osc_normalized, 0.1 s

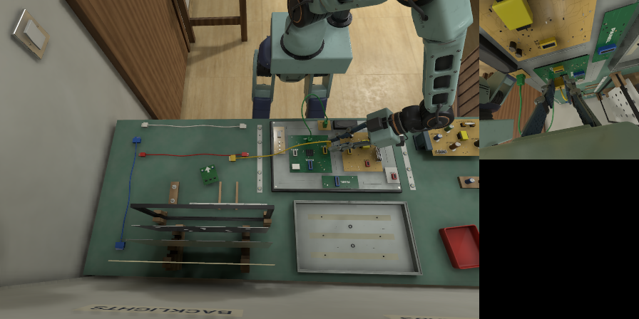R 363 113 90, -1 -69 -73, 100 1 -2, 23. Base. Camera 732 -149 880, -36 -7 -93, -4 100 -5

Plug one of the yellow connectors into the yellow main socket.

[0.007, -0.002, -0.013, 0.000, -0.010, -0.007, 0.80, 0.000, 0.000, 0.000]
